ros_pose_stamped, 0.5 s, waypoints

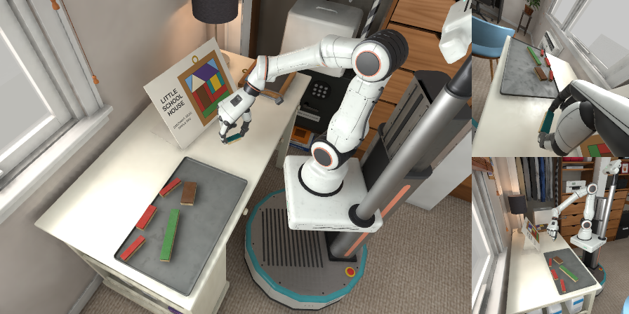R 395 -145 866, 2 2 -100, 84 54 3, 34, tips 21 29 176, 22 105 178, 9 64 89, -15 61 80, -31 60 72. Base. Camera 388 651 1760, 0 -61 -79, -100 -3 3
pose: {position: {x: 0.3955, y: -0.1446, z: 0.8656}, orientation: {x: 0.481, y: 0.877, z: 0.014, w: 0.001}}
gripper: {position: 0.0343}
thumb: {thumb_x: 0.0215, thumb_y: 0.0290, thumb_z: 0.1764}
index: {index_x: 0.0218, index_y: 0.1049, index_z: 0.1783}
middle: {middle_x: 0.0088, middle_y: 0.0644, middle_z: 0.0891}
ring: {ring_x: -0.0147, ring_y: 0.0609, ring_z: 0.0796}
little: {little_x: -0.0312, little_y: 0.0595, little_z: 0.0723}
base: {forward: 0.0000, left: 0.0000, turn_left: 0.000}

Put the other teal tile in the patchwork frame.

pose: {position: {x: 0.3232, y: -0.3227, z: 0.8641}, orientation: {x: 0.633, y: 0.774, z: 0.004, w: 0.000}}
gripper: {position: 0.0193}
thumb: {thumb_x: 0.0227, thumb_y: 0.0385, thumb_z: 0.1755}
index: {index_x: 0.0227, index_y: 0.0949, index_z: 0.1770}
middle: {middle_x: 0.0088, middle_y: 0.0644, middle_z: 0.0890}
ring: {ring_x: -0.0146, ring_y: 0.0607, ring_z: 0.0796}
little: {little_x: -0.0303, little_y: 0.0589, little_z: 0.0727}
